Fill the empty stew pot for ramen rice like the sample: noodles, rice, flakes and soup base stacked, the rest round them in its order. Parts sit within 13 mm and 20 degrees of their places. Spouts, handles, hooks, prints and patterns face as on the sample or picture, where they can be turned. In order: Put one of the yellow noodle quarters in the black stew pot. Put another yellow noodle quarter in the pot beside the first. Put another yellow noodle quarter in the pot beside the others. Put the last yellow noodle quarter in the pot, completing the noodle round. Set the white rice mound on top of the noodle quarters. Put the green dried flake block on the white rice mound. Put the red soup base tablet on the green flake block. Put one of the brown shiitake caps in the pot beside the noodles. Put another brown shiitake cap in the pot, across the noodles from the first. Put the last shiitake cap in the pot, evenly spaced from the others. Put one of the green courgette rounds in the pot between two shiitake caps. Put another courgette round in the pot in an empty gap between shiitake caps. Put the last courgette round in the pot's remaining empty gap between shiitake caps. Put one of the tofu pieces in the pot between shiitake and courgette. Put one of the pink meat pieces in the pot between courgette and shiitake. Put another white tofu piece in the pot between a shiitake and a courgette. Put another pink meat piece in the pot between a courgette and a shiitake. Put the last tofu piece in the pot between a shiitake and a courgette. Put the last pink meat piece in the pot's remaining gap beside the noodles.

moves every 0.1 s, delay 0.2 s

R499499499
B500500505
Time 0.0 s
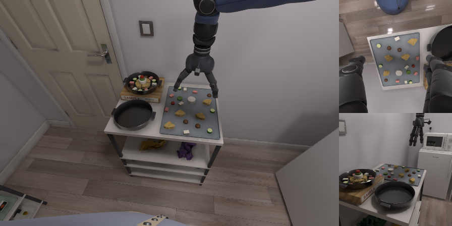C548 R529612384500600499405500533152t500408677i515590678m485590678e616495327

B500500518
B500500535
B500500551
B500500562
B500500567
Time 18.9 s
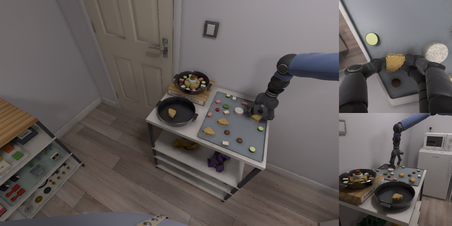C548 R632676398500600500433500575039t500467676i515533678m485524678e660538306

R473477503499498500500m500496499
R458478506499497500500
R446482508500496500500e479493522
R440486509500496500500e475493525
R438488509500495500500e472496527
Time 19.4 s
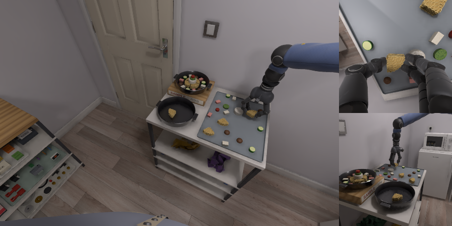C548 R616667401500600500430500572038t500468677i515532678m485523678e655533310

R439491508500495500500e472501526
R439491509500495500500e469501527
R439494508500495500500e467501527
R438494509500495500500e466501526
R438495509500495500500e464503526
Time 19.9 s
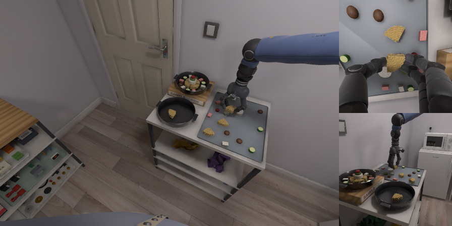C548 R584663406501600500424501565038t500468677i515532678m485523678e639531324

R437496509500495501500e461503526
R438497509500495501500
R438497509500495500500
R438498509500495500500
R438499508500495500500e454505522
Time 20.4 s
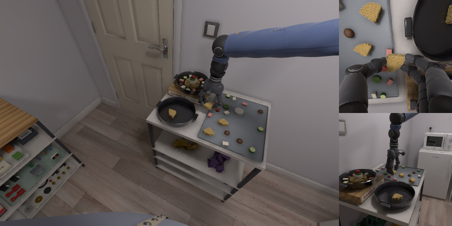C548 R552661411500600499418500558038t500468677i515532678m485523678e619532337

R438500508501495500500e451505521
R438501508501495500500e451507519
R442503508500495500500e451509517
R448504508500495500500e455510514
R458504506501496501500e465509510
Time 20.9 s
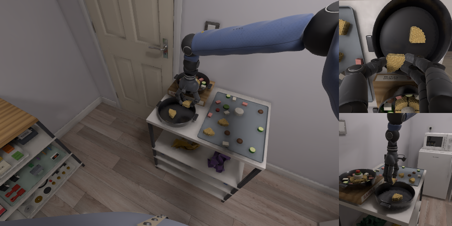C548 R520662416501600499413501550038t500468677i515532678m485523678e594534348

R470504504501497501500
R483502502501498500500
R492501500
R498499499
hold
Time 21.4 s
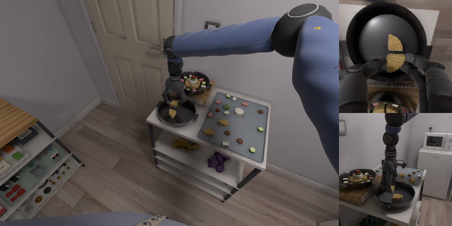C548 R507665418501600500411501546038t500468677i515532678m485523678e582537351

hold
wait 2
R500499499
hold
hold
R499499499
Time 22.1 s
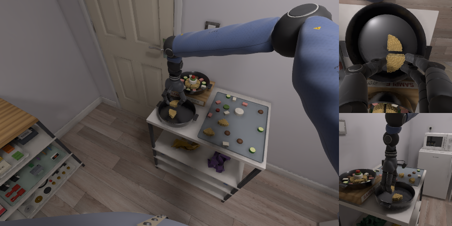C548 R507665418500600500411500546038t500468677i515532678m485523678e582537351

hold
R499501499
R501509501499501500500
R503518503499502500500
R502521503500502500500
R501518502
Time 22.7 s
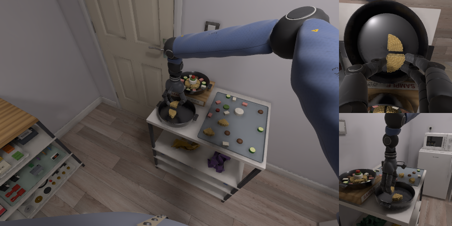C548 R508669419500600499412501547038t500468677i515532678m485523678e581540352

R500514499
R499510499
R498505498
R497502496
R498500497500501500500
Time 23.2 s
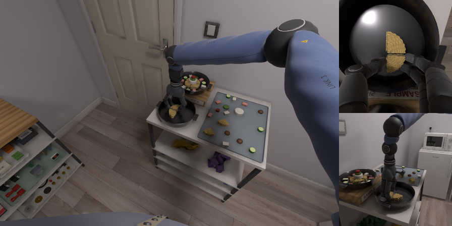C548 R508676419500600499412500548038t500468677i515532678m485523678e581546352

hold
R499499499
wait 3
Rt500503500i500498500m500498500
Rt500499500i500499500m500499500
Rt500499500i500502500m500502500
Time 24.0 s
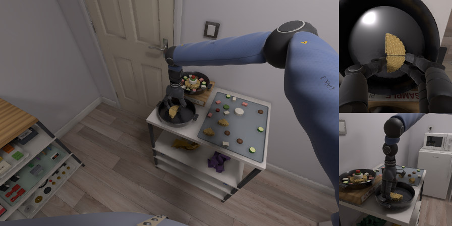C548 R508677418500600499413500549038t500468677i515532678m485523678e581546352

Rt500497500i500503500m500503500
Rt500497500i500504500m500504500
Rt500497500m500504500
Rt500499500i500499500m500508500
Ri500499500m500507500
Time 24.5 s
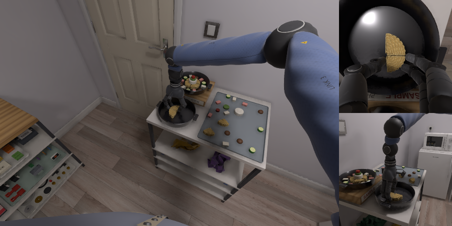C548 R508677418500600499413500548045t500464677i515536678m485527678e581546352

R500494499
R500485499m500503500e498490500
R508477496500497500500
R521471491500493500500
R537475485500489500500
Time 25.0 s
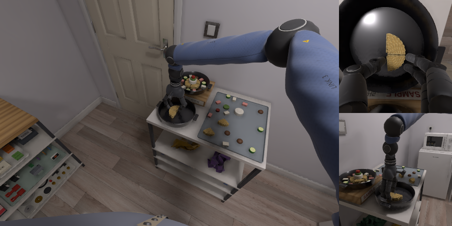C548 R508674418500600499412500548049t500463677i515535678m485535678e583542351

R549480481500484500500e544477485
R557489478500481500500e547479482
R560494477499480500500e550483479
R559497477499480500500e548486478
R559501476499480499500e545488477
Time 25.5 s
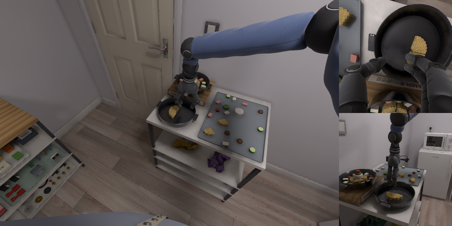C548 R531663409500600500403500523049t500463677i515535678m485535678e607529342

R558502477499480499500e543490476
R558503477499480500500e541491475
R555504478499480500500
R550503480500480499500
R539502483500482499500
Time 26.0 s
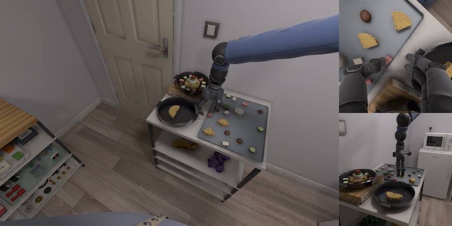C548 R563665397500600500401500486049t500463677i515535678m485535678e630522329

R529501487499486500500e516495487
R517500493499491500500
hold
hold
hold
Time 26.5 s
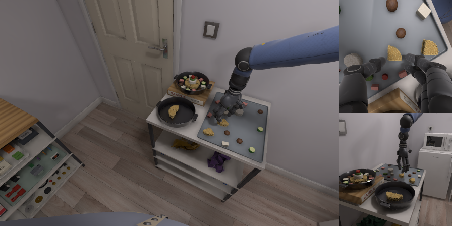C548 R579666391500600499408499461049t500463677i515535678m485535678e638519322

hold
R499509499501499499500t500496500i500504500m500504500
R499519499501497499500
R499522499e503525504
R499518500500499500500e508530501
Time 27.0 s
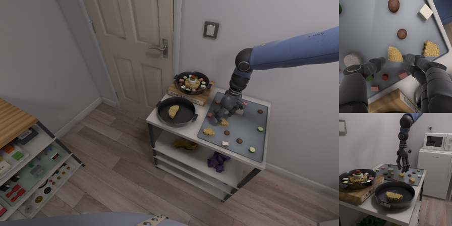C548 R579669391501600499408500460053t500461677i515537678m485537678e638522324

R499514499m500501500e506525501
R498509499
R498504499
hold
hold
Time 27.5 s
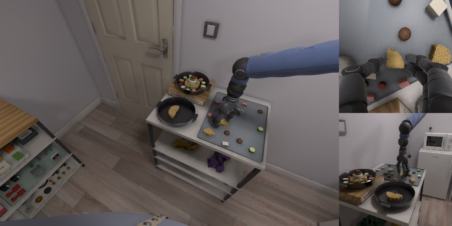C548 R579678390500600499409500459057t500459677i515539678m485539678e639531324

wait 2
Rt500506500i500495500m500495500
hold
Rt500506500i500495500m500495500
Rt500506500i500495500m500495500
Rt500506500i500495500m500495500
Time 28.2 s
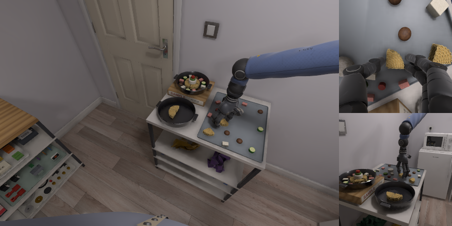C548 R579678390501600499409500459048t500464677i515535678m485535678e640531324

Rt500501500i500495500m500499500
Ri500495500
Ri500495500m500500499
Ri500495500
Ri500495500
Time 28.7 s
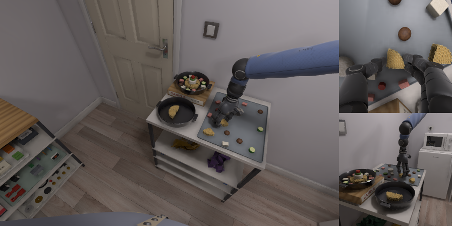C548 R579678391500600499409500459042t500467677i515528678m485534678e640531324

Ri500495500
Rt500502499i500499500
Rt500506498i500498499m500498500
Rt500508498i500497499m500496500
R495495500500498500500
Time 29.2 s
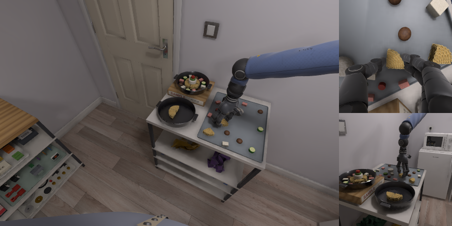C548 R579678390501600499409500459040t500467677i515524678m485534678e640531324

R488490501500495500500i500495498
R477483504500491500500t500505499m500495499
R465478506500488500500
R453476508500486500500i500496499e469485518
R445477509500485500500e461485522
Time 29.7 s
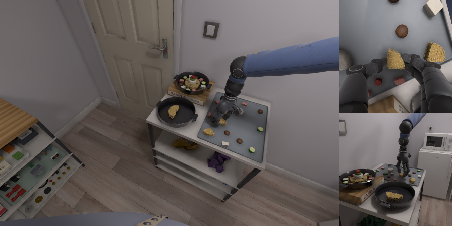C548 R572673392500600500413500450037t500469676i515524678m485534678e634527327

R440479510500485499500e455488524
R438483510500486500500e454491523
R436488510500485500500
R437491511500485500500
R439496510500485500500
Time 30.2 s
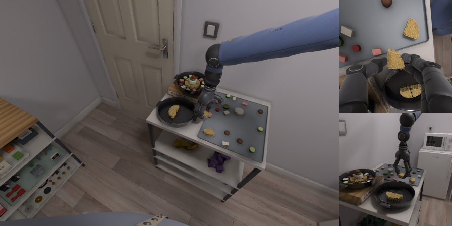C548 R543663397500600499430500429037t500469676i515524678m485534678e612520339

R444501509500485501500e453506518
R455504507500487501500e460506514
R468506505501490500500
R481505502501494500500
R492502500
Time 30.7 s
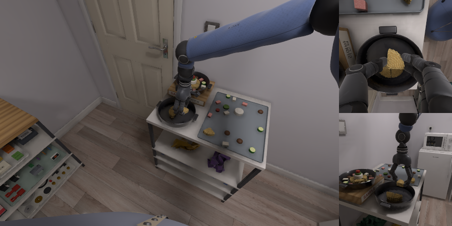C548 R516663402501600499450499413037t500469676i515524678m485534678e589521347

hold
hold
R502509500500498500500
R503519500500496500500
R502523500500496501500
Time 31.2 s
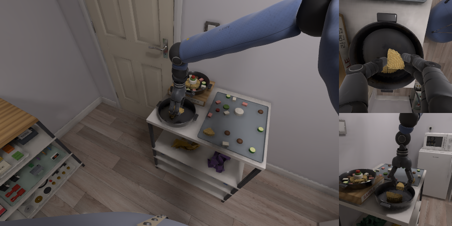C548 R512665403500600500454500411037t500469676i515524678m485534678e588523348

R501519500
R501514499
R499509499
R497505500
R495503501
